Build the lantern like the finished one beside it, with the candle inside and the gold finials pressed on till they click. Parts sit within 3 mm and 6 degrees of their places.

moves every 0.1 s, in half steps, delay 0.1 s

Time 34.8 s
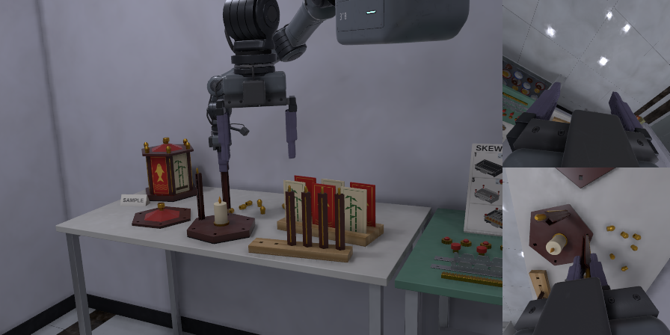C513 R469606715500600500516500599018e529499699 L499541460500600500400500506094e560443431

R500520500
R500520500
R500520500
R500518500
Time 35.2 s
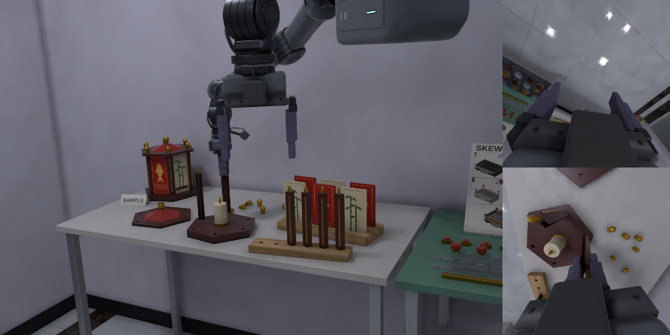C513 R469610715500600500516500599018e528502697 L500541460500600500400500506094e560443431

hold
R500502500
hold
hold
R500500500500500502520
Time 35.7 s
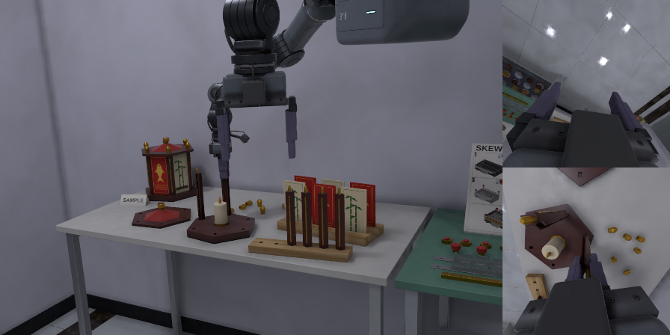C513 R469612715501600500516500599018e528503696 L499541460500600500400500506094e560443431

hold
hold
hold
hold
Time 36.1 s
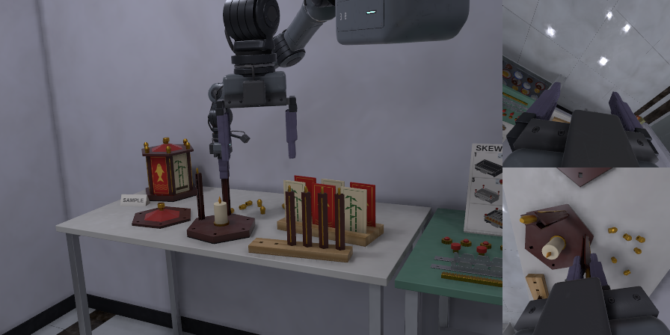C513 R469612715500600500516500599021e528502696 L500541460500600500400500506094e560443431

hold
hold
hold
R500490500
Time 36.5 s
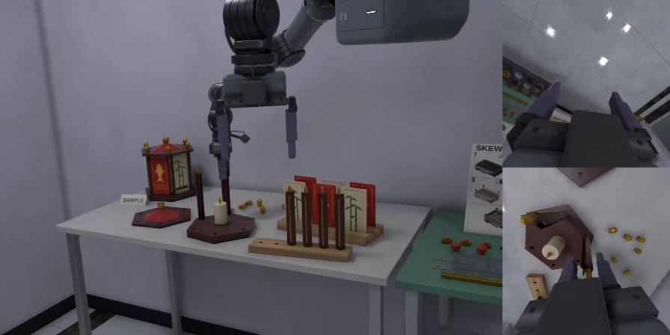C513 R469612715500600500516500599038e528502696 L499541460500600500400500506094e560443431

R500470500
R500446498
R505426495498502498500
R517428478498504498500
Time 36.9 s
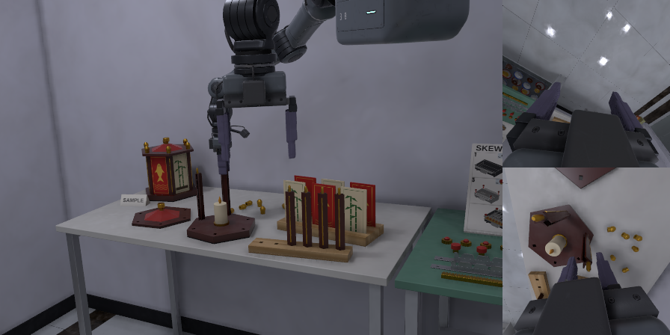C513 R469603714500600500516500599038e531494702 L499541460500600500400500506094e560443431

R531452452500504500500e542456529
R547472432500504500500e552478520
R554482421498506500500e557494513
R557486416498508500500
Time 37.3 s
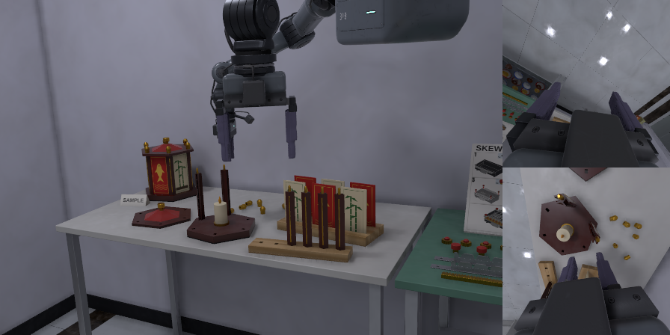C513 R477593703500600500519500598038e542488707 L500541460500600500400500506094e560443431

R560492410500506500500
R560496410500506500500
R560496410498506500500
R562498410498506500500
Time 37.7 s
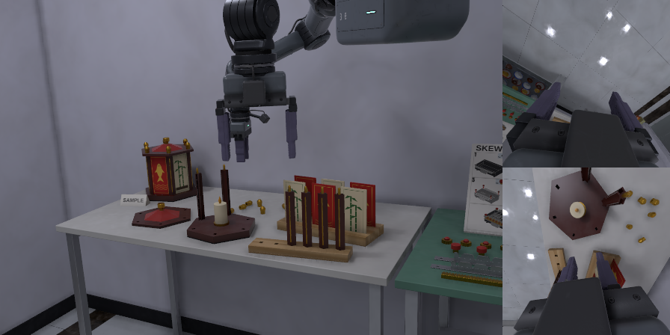C513 R490591683500600500525500597038e554491706 L500541460500600500400500506094e560443431

R560500410500506500500
R560502408500506498500e515512496
R560502410500506498500
R560502410498506500500
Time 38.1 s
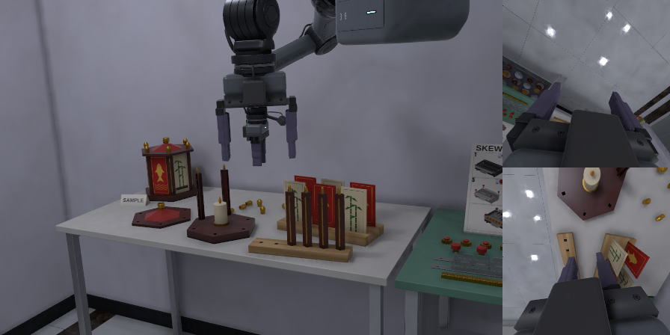C513 R504591663500600501529499596038e558495705 L499541460500600500400500506094e560443431

R560506410498506500500
R560512412500506500500
R553518419500506500500
R547524430498506500500
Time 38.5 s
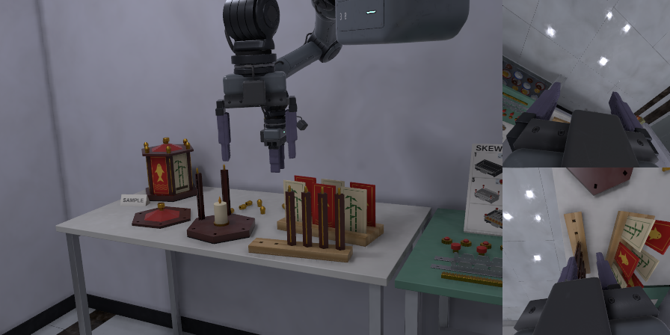C513 R517593643500600501534500594038e560504700 L499541460500600500400500506094e560443431

R531526454
R515524480500502500500
R505514495
hold
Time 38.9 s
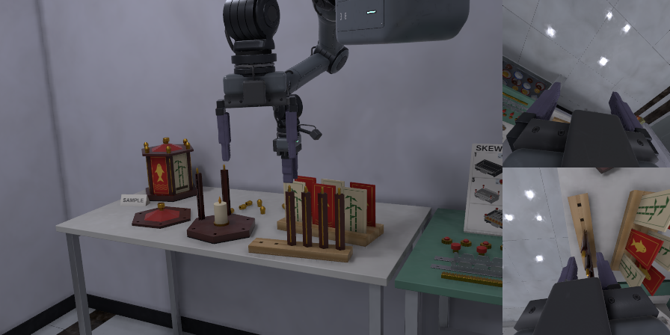C513 R523598635500600500536500593038e564510696 L499541460500600500400500506094e560443431

hold
hold
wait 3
R494518501
R490536500500502498500
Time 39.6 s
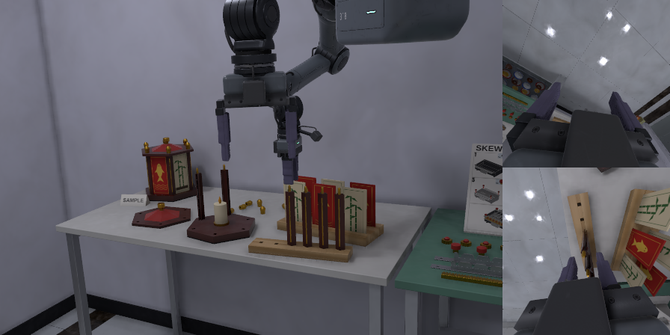C513 R522600635500600500536500593038e564510695 L499541460500600500400500506094e560443431

R494546499
R496550497
R500544500
R500532500
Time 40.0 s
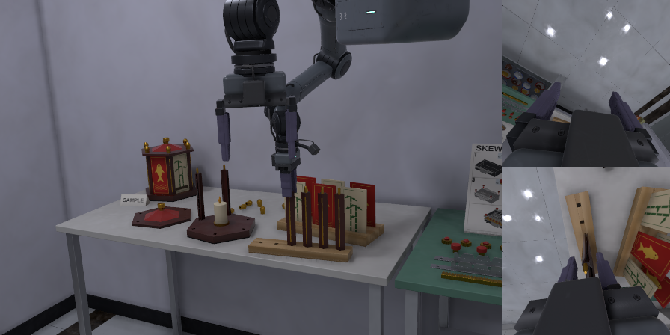C513 R522610635501600500537499593038e566514692 L500541460500600500400500506094e560443431

R500516502
R500504500
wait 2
R500500500500500500462
hold
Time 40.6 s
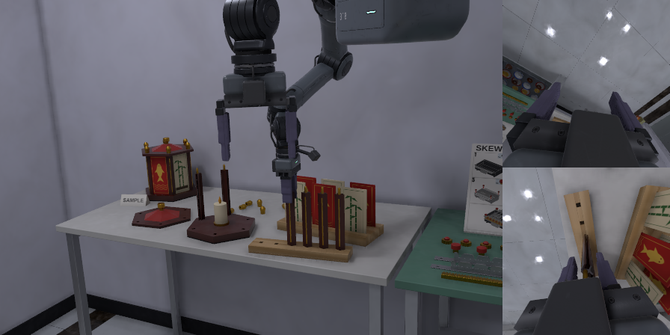C513 R522612635501600500537500593038e566514692 L499541460500600500400500506094e560443431

hold
hold
hold
hold
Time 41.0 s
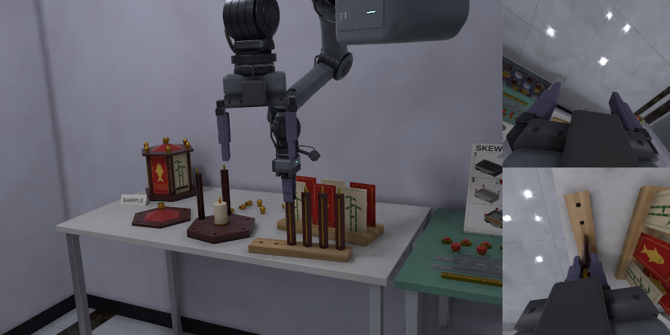C513 R522612635501600500537500593019e566514692 L499541460500600500400500506094e560443431

R500490500
R500472500
R493460505500502500500
R480454513500508500500
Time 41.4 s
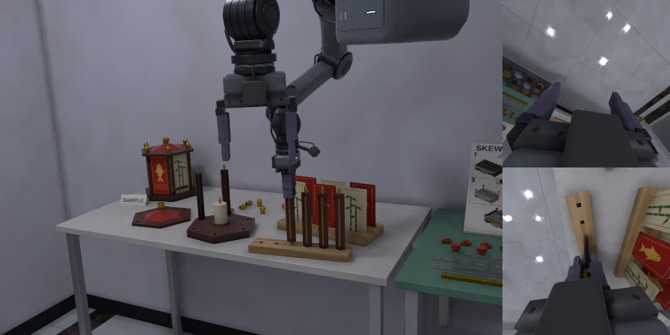C513 R521607635500600500538500593018e566513693 L500541460500600500400500506094e560443431

R458456526500514500500
R434468539500522500500e452492513
R418480548500526498500e430478522
R413488554500526498500e431476518
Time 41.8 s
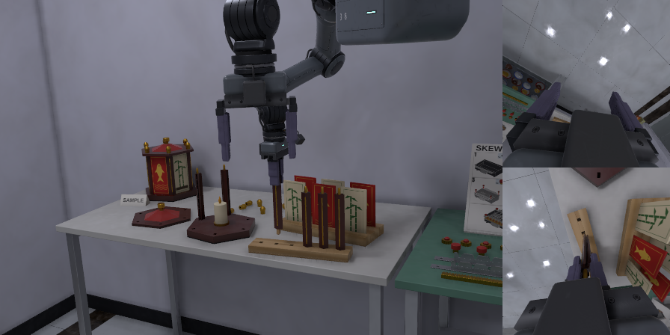C513 R508600643501600500551500586018e555510696 L500541460500600500400500506094e560443431

R413492554500526500500e435470516
R415494552500524500500e444480510
R411494553502524500500e452494499
R414498550500524500500e445486500
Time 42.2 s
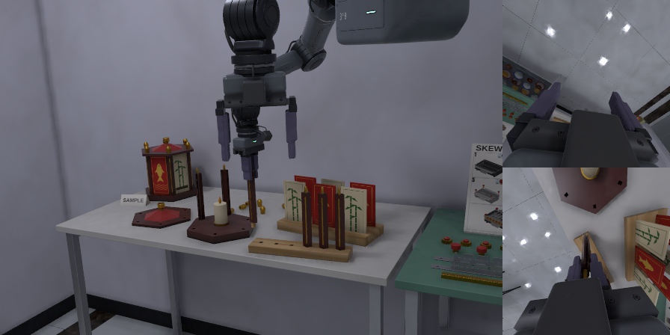C513 R488598655501600500567499574018e542506698 L500541460500600500400500506094e560443431

R413500552500524502500e448488496
R411498555502524502500
R413502552502524500500
R414504550500524500500
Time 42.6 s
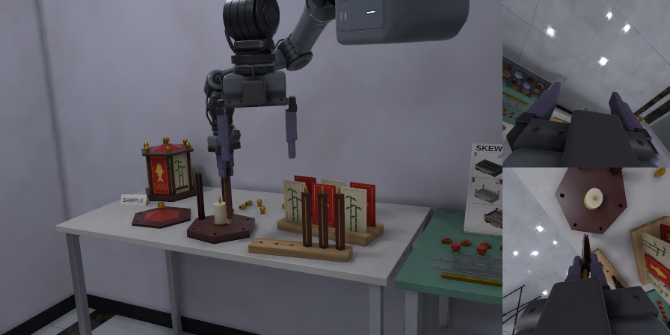C513 R468598667501600500580499560018e531507695 L500541460500600500400500506094e560443431

R413506552500524500500
R413508552502524500500
R420514549502524500500
R431522542502524500500
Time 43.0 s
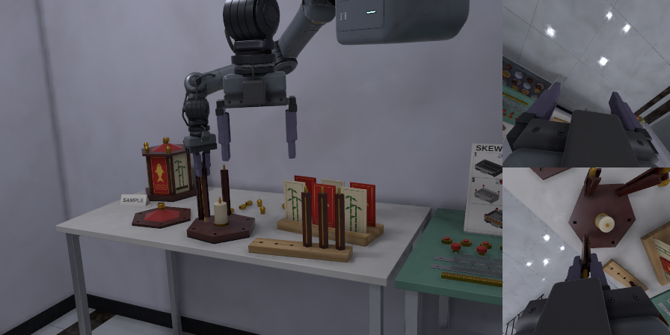C513 R449600678501600499590499544018e518509686 L499541460500600500400500506094e560443431

R451526531502518500500
R473524516502510502500
R491518507
R499510504
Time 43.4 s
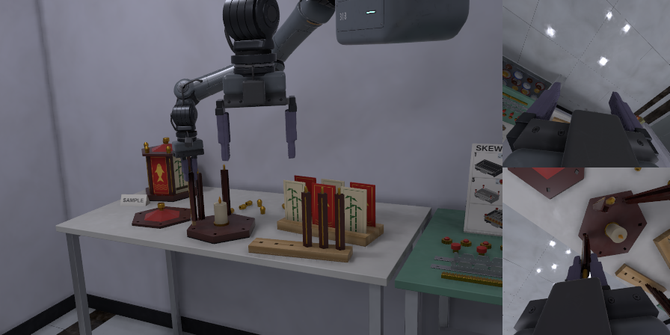C513 R442605682501600500593499536018e511510681 L500541460500600500400500506094e560443431

R500502502500500500500
hold
hold
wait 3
R500508500500508500500
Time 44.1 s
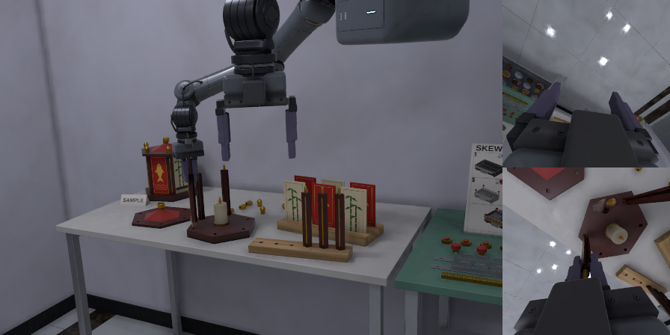C513 R442605682501600500593499536018e511510681 L499541460500600500400500506094e560443431

R498514500500514500500
R498520500
R498522502500502502500
R502522500
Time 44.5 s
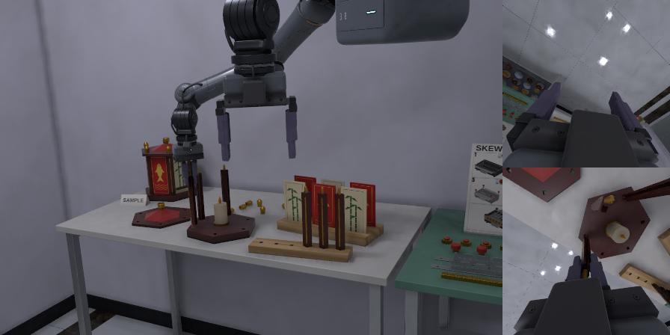C513 R442609682500600500595500530018e510512679 L499541460500600500400500506094e560443431

R500520500
hold
R500502500
hold
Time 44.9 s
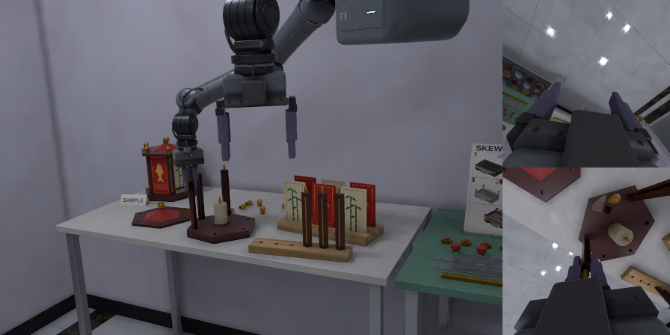C513 R442612682500600500595500530018e509513677 L499541460500600500400500506094e560443431

hold
R500502500500500500520
hold
hold
hold
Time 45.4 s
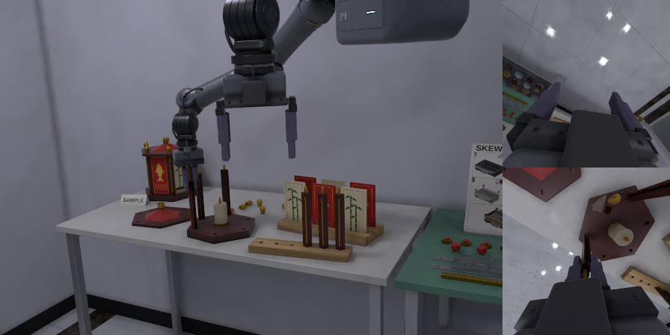C513 R442612682500600499595500530018e509513677 L499541460500600500400500506094e560443431

hold
hold
R500496500
R500480500
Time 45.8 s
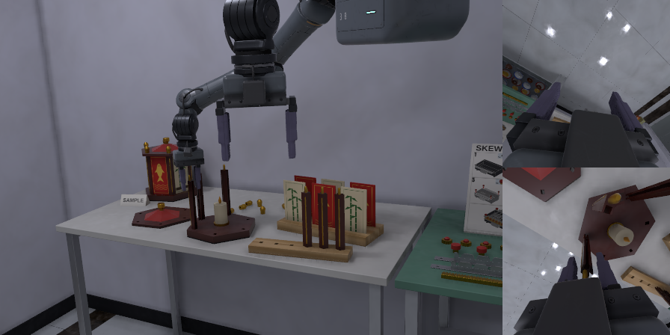C513 R442612682500600499595500530038e510513678 L499541460500600500400500506094e560443431

R500458500
R504436499
R513424494500496498500
R542438478500486498500
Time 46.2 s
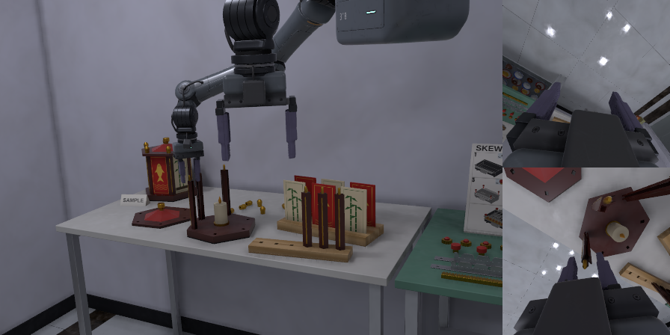C513 R443601682500600500595500530038e513509684 L499541460500600500400500506094e560443431

R571458460500476500500e558466559
R591476449500472500500e557446567
R595486446498474498500e550448556
R597494444498474498500
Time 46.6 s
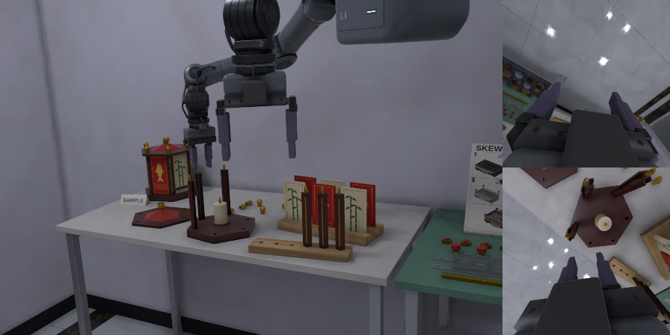C513 R458592673499600501589500546038e525500697 L499541460500600500400500506094e560443431

R597494444498474500500
R595496446498476500500
R595498448498476498500e534476519
R593498447498476498500e532484515
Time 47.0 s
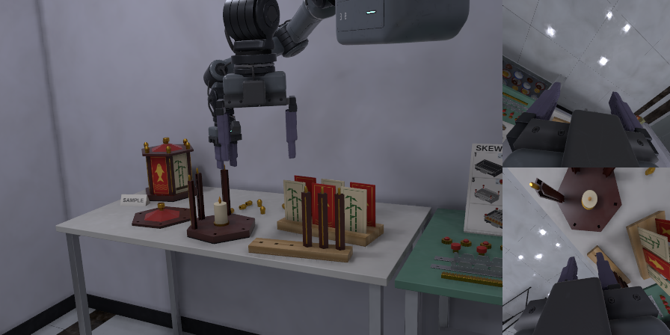C513 R480591661500600500578500562038e534493703 L499541460500600500400500506094e560443431

R593498447498476500500
R593500447500476500500
R593502447500478500500
R593504445500476500500
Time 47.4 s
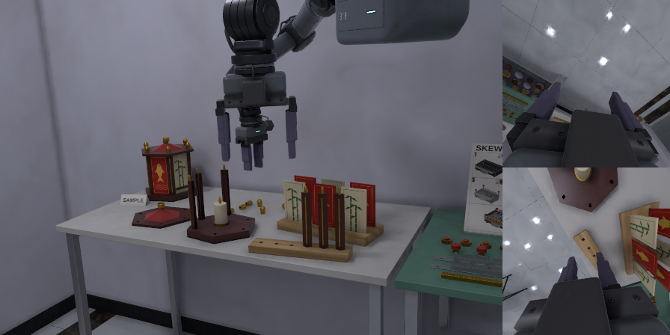C513 R500590649500600500565500576038e539490705 L500541460500600500400500506094e560443431

R593506447500476500500
R593508447498476500500
R591510449498474498500
R582518454500474498500
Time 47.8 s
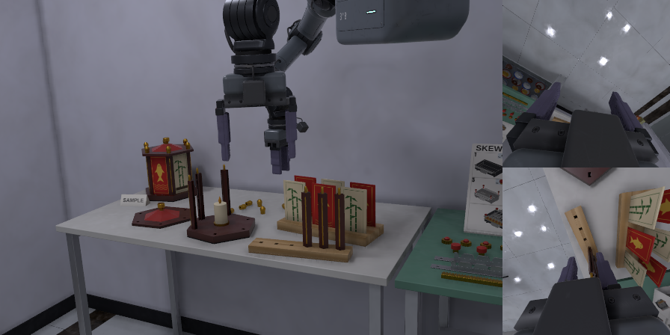C513 R522592638500600500550500587038e547496704 L499541460500600500400500506094e560443431

R569524460500478500500
R544526474500486500500
R520524491500492500500
R505514497
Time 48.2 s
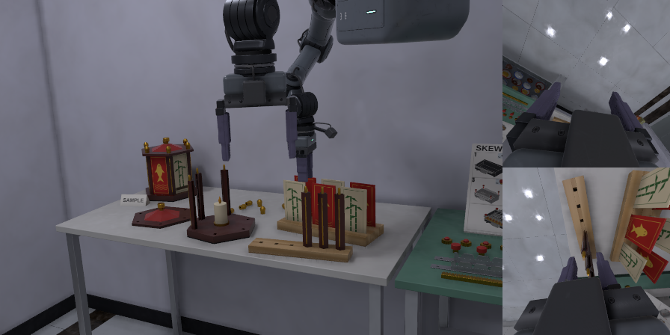C513 R534597630500600500537500593038e554501702 L500541460500600500400500506094e560443431

hold
hold
hold
hold
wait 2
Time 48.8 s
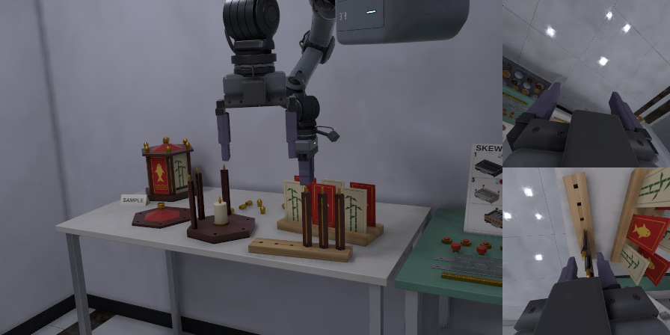C513 R534598630500600500536500593038e554501702 L499541460500600500400500506094e560443431

R498518502
R494538501500502500500
R494550499
R496550499
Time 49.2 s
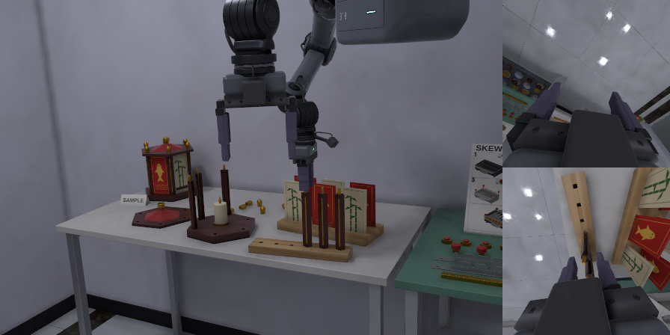C513 R534605630500600500537500593038e556504700 L499541460500600500400500506094e560443431

R498542500
R500530500
R500514500
hold
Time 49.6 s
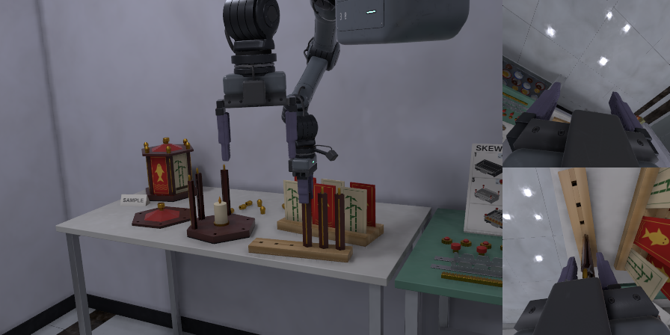C513 R533612630500600500537500593038e558507698 L500541460500600500400500506094e560443431

hold
hold
R500500500500500502462
hold
hold
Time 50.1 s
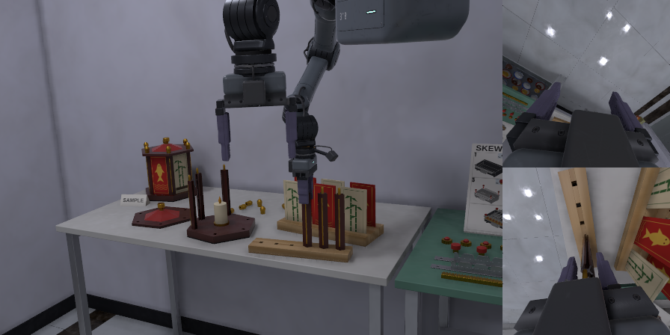C513 R533612630500600500537500593038e558507698 L499541460500600500400500506094e560443431

hold
hold
hold
hold
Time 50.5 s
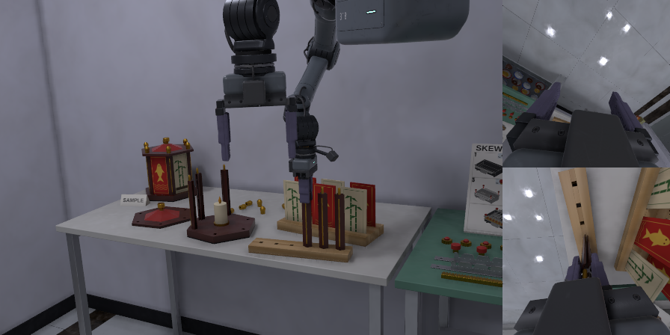C513 R533612630499600500537500593018e558507698 L499541460500600500400500506094e560443431

hold
R500496500
R500482500
R498466502500498500500
R495456509500488498500
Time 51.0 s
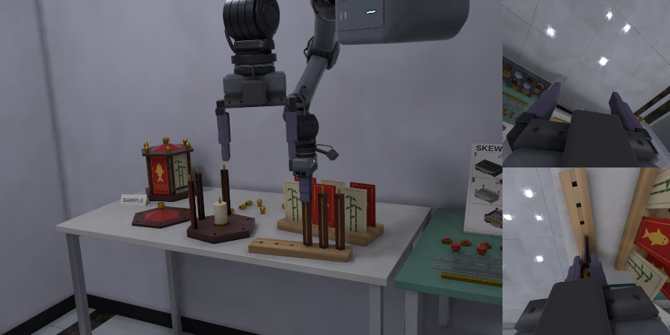C513 R533609630499600500537500593018e557505700 L500541460500600500400500506094e560443431

R487456522500472498500
R471466542500454500500
R461476561500438500500
R453484572500428500500
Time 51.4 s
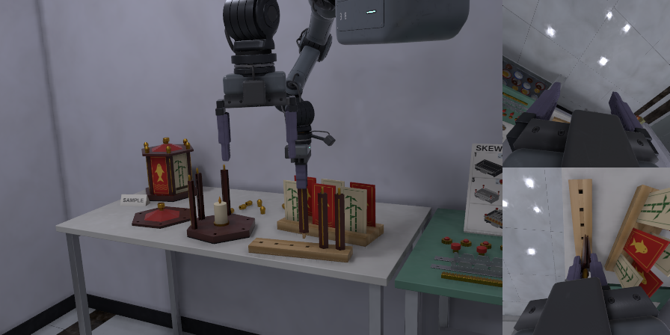C513 R529601637500600500510500599018e546493705 L500541460500600500400500506094e560443431

R448490577500428500500
R448494579500428500500
R445494581500428500500
R445496583500428500500
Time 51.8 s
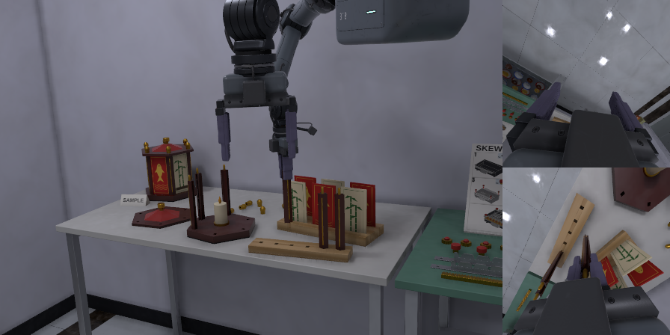C513 R517599654500600500456500590018e531473708 L500541460500600500400500506094e560443431

R445498585500426500500
R447500585502426500500
R447500583502428500500
R445502581500428500500
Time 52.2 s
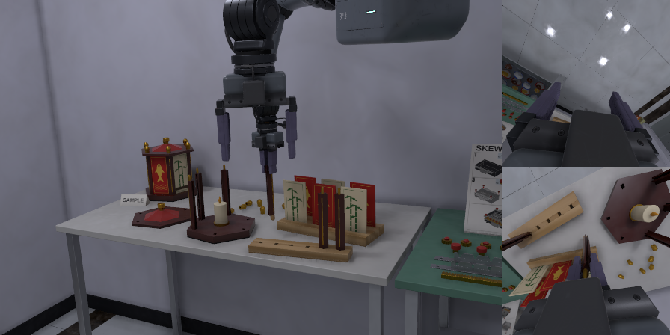C513 R505598673500600500414500552018e521461705 L499541460500600500400500506094e560443431

R445504581500426500500
R450508577500426502500e492500499
R453512570502430502500e516520504
R461518557502438500500
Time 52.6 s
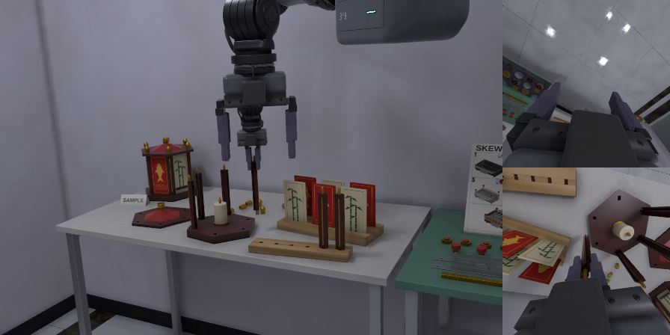C513 R493600691500600500400500498018e521462705 L499541460500600500400500506094e560443431

R471522544500448500500
R486522528500466500500
R492520513502484500500
R496512501
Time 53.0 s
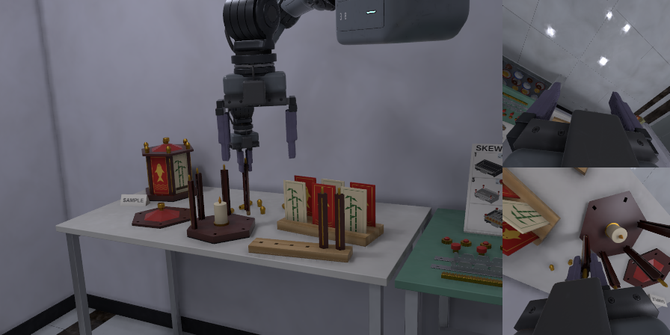C513 R488604699500600500406500466018e531475707 L500541460500600500400500506094e560443431

R500504500500498500500
hold
hold
hold
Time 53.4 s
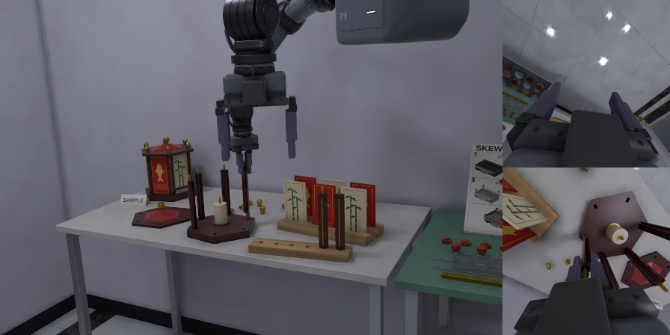C513 R487605699500600500407500464018e532476707 L500541460500600500400500506094e560443431

hold
hold
R500508500498500500500
R500516500498502500500
R502520498
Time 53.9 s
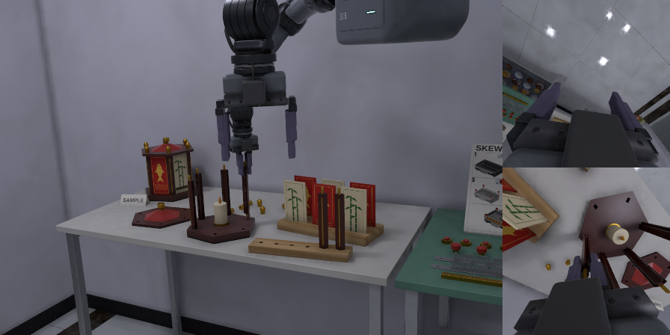C513 R488607699500600499406500465018e533479707 L500541460500600500400500506094e560443431

R500522500
R500520500
R500516500
R500510500
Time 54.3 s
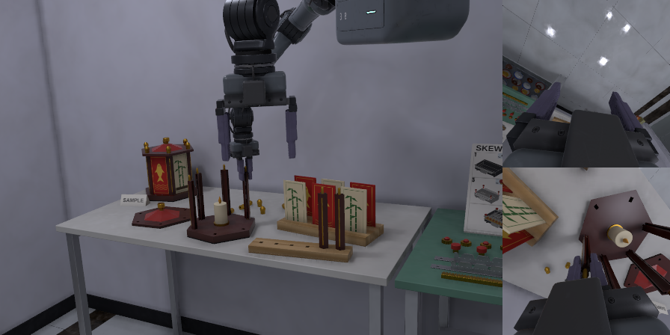C513 R488611699500600500406500465018e536485706 L500541460500600500400500506094e560443431

hold
hold
R500502500500500500520
hold
hold
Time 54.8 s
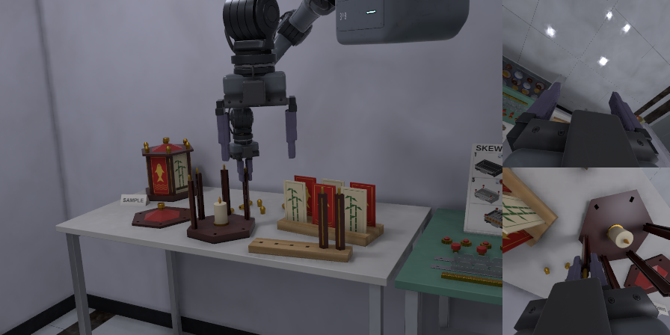C513 R488612699500600499406500465018e536485706 L499541460500600500400500506094e560443431

R500502500500500500500
hold
hold
hold
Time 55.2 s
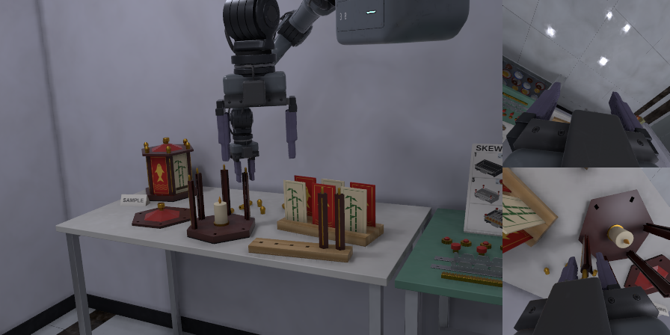C513 R488612699500600499406500465038e536486706 L499541460500600500400500506094e560443431

hold
R500488500
R500470500
R498454502
R500442500
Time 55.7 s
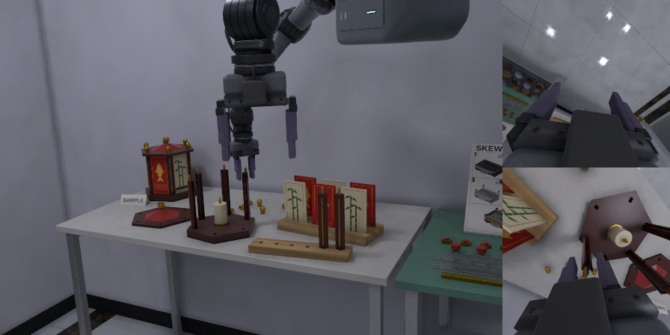C513 R488607699500600499406500465038e532477707 L500541460500600500400500506094e560443431

R503440492500504500500e406372480 Le500502500
R517448470498526500500
R537458455500552500500
R556474438500566498500
